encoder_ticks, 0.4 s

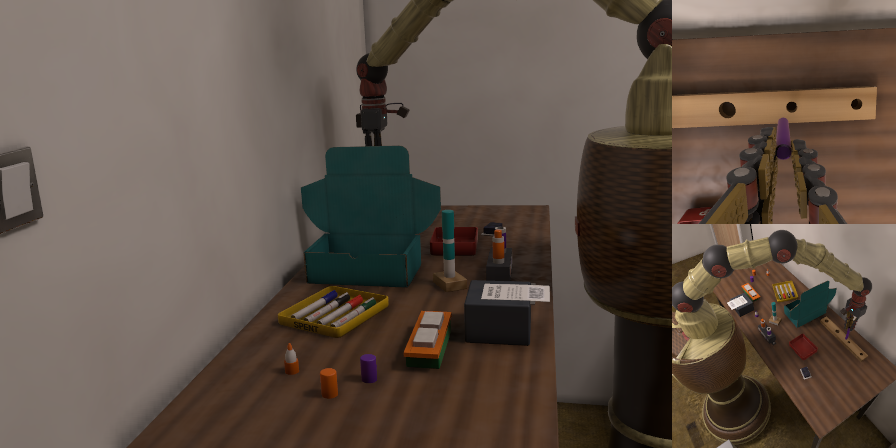R joints 30 48 22 58 0 50 -26, 683 -372 170, 1 0 -100, -6 -100 0, 13. Torso joints 366. Base. Camera 354 1453 531, 23 -94 -26, -97 -22 -7
2387,2599,2303,2710,2051,2616,1747,13,366,0,0,2048

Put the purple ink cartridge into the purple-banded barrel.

2365,2420,2383,2897,2052,2534,1768,10,366,0,0,2048
